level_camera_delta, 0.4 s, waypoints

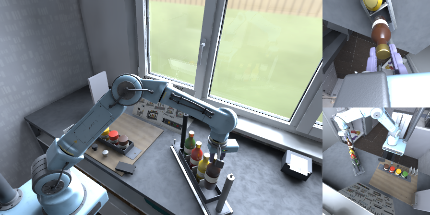R 210 596 488, 0 100 0, 100 0 7, 27. Base. Camera 886, 1 58 81, 100 -1 0

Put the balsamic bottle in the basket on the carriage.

R513498504500500499494 B500500500
